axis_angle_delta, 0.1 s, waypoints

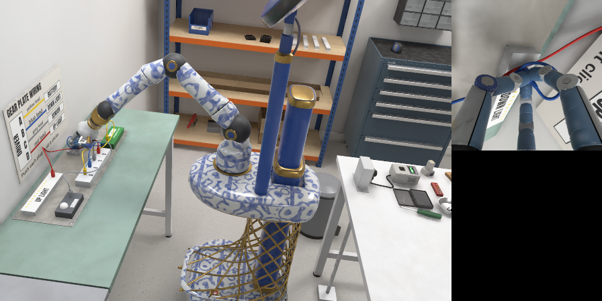R 733 -42 897, 62 -8 -78, 77 -12 62, 2, tips 0 -4 142, 10 5 146, -12 5 146. Base. Camera 44 1389 1895, 3 -84 -55, -99 -9 9

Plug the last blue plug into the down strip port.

position: 0.1 0.0 -0.9; rotation: 0.12 0.98 -0.15 0.4; gripper: 1.0; thumb: 0.0 1.2 -0.7; index: -2.5 -1.3 -1.8; middle: 2.5 -1.3 -1.7
base: 0.1 0.0 0.0
